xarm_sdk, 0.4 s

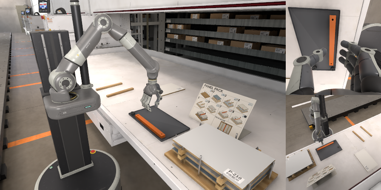R 173 529 750, 0 -1 -100, 0 -100 1, 40, tips 0 -33 176, 30 30 178, 0 30 178, -30 30 179. Base. Camera 1142 -144 1342, -78 48 -39, 53 85 -1
arm.set_servo_cartesian([173.5, 529.1, 750.0, 179.7, -0.1, 0.1])
arm.set_gripper_position(221)
arm.move_thumb(0.0, -32.6, 175.7)
arm.move_index(30.3, 30.4, 178.1)
arm.move_middle(0.0, 30.2, 177.7)
arm.move_ring(-30.3, 30.4, 178.6)
base.move(0.0, 0.0, 0.0)

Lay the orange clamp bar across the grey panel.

arm.set_servo_cartesian([174.3, 529.1, 749.8, 179.7, 0.0, 0.1])
arm.move_thumb(0.0, -32.7, 175.6)
arm.move_index(30.3, 30.4, 178.0)
arm.move_middle(0.0, 30.3, 177.7)
arm.move_ring(-30.3, 30.5, 178.5)
base.move(-50.9, 0.0, 0.0)
